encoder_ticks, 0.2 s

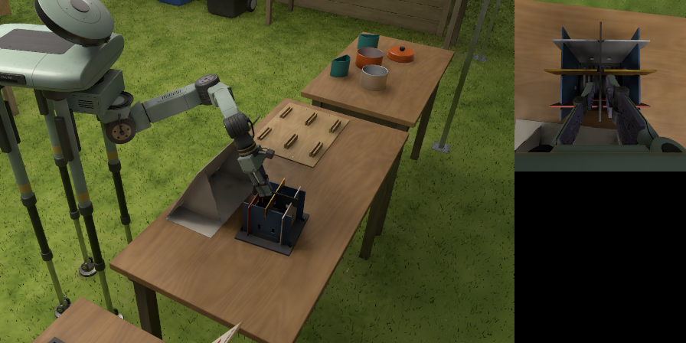R joints -33 105 80 99 95 81 -55, 807 -184 154, 44 -11 -89, -23 -97 0, 19. Torso joints 609. Base. Camera 944 -1447 1183, -11 79 -60, 99 16 3
1670,3240,2957,3175,3134,2974,1423,19,609,0,0,2048

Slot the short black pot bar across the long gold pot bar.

1670,3257,2939,3164,3115,2989,1431,19,609,0,0,2048
